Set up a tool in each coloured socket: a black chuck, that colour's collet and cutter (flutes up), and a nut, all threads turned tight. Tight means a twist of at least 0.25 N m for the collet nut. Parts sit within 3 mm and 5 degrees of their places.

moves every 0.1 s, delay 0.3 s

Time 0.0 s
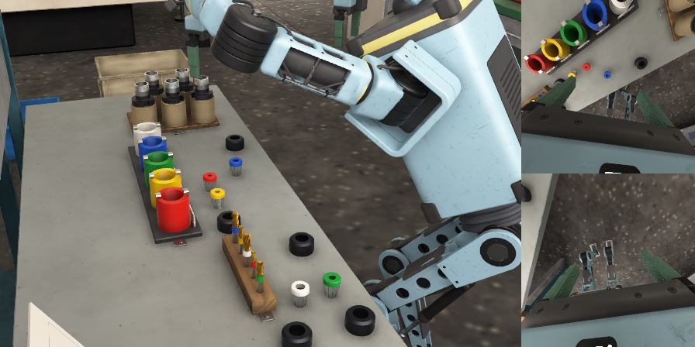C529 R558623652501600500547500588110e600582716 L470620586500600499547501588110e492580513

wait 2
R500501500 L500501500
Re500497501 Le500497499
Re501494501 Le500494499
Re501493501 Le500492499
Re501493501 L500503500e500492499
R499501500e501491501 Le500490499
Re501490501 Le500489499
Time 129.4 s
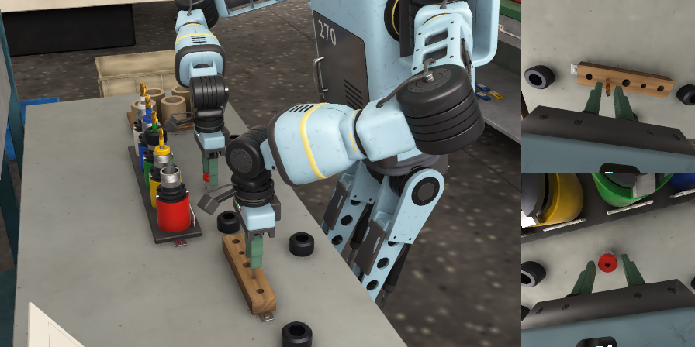C529 R472679561500600500469500595032e460594632 L496670469500600500475500597008e560583438

hold
R500493500
R500484499
R499470496
R497458493
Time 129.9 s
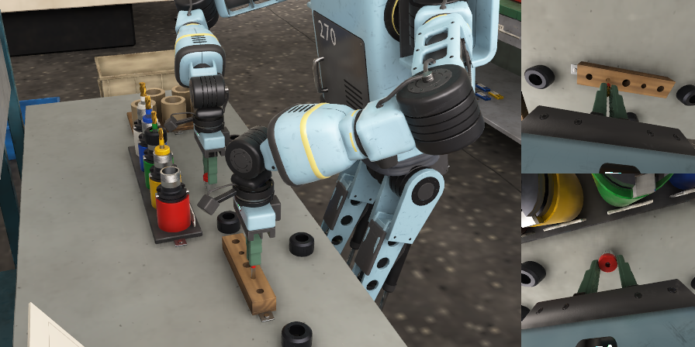C529 R472679561500600500469500595031e460594632 L496670469500600500475500597007e560583438

R494453485
R492454478
R489459470
R485464464
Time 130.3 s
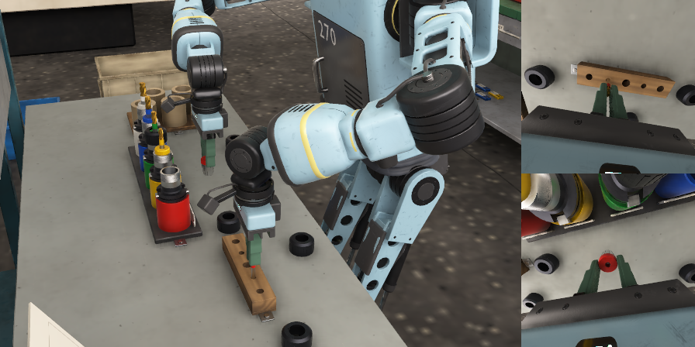C529 R470662558500600500470500595031e458585632 L496670469500600500475500597007e560583438

R483470459
R482475457
R483480457
R484484459
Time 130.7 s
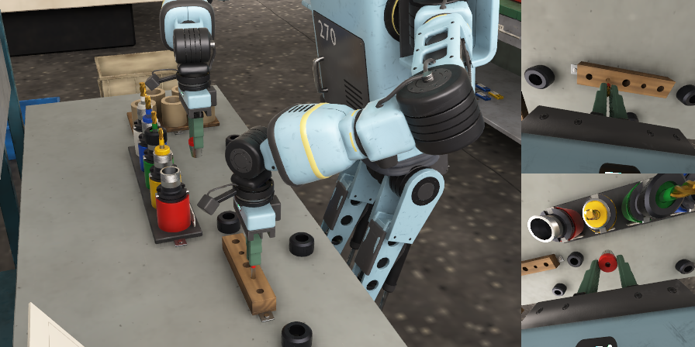C529 R464647543500600500470500595031e460578619 L496670469500600500475500597007e560583438

R486490466
R488495473
R492501483
R496505491
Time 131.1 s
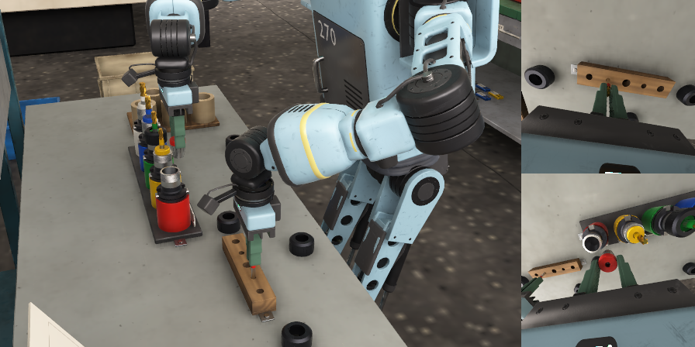C529 R457640526500600500469500595031e466576602 L496670469500600500475500597007e560583438

R498504497
hold
R500500500
hold
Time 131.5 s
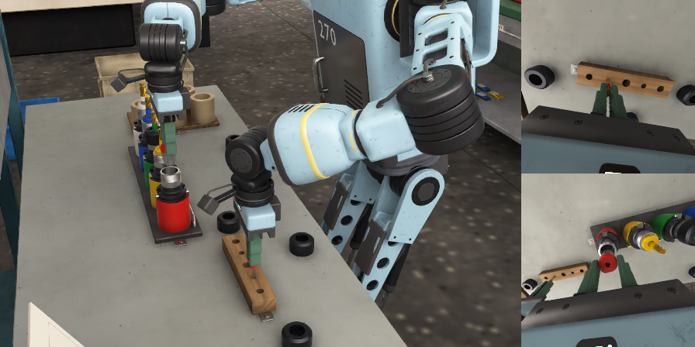C529 R455641521500600500470500595031e469577596 L496670469500600500475500597007e560583438

hold
R500506500
R500512500
R500519500
R500521499
R500520500
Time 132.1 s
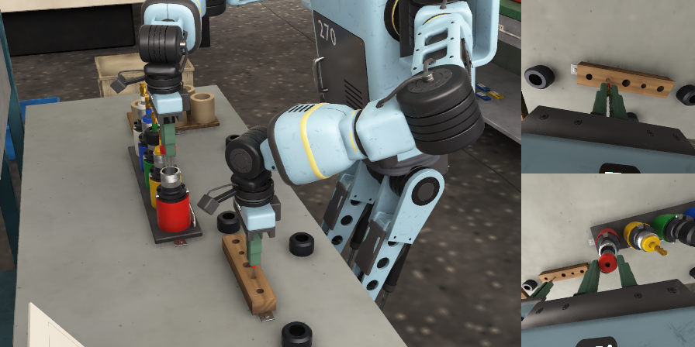C529 R455643521500600500470500595031e469578596 L496670469500600500475500597007e560583438

R499515500500500500523
R500509501
R500503500
hold
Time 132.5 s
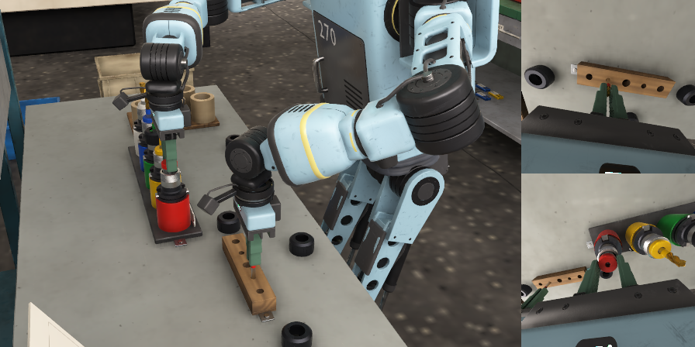C529 R455651520500600500469500595032e470583595 L496670469500600500475500597007e560583438

hold
hold
R500492500 L500493500
R501483502 L500485500
